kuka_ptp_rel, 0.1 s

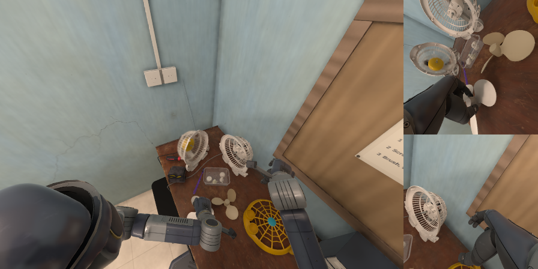R joints 42 18 -69 123 -18 -90 53, 471 -148 275, 29 7 -95, 88 -40 24, 70, tips 15 4 125, 24 89 125, 7 89 126, -10 40 66, -21 39 60. L joints 55 22 -131 99 156 99 -105, 309 102 52, -5 37 -93, -99 -12 0, 6, tips 17 -34 123, 15 -65 125, 7 -45 63, -10 -43 56, -22 -42 50. Torso joints 664. Camera 110 25 779, 68 22 -70, 31 -95 0

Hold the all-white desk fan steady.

L: PTP_REL {A1 -0.09, A2 -0.17, A3 -0.36, A4 -1.40, A5 -0.05, A6 -0.99, A7 0.91}
L: GRIP(0.0)
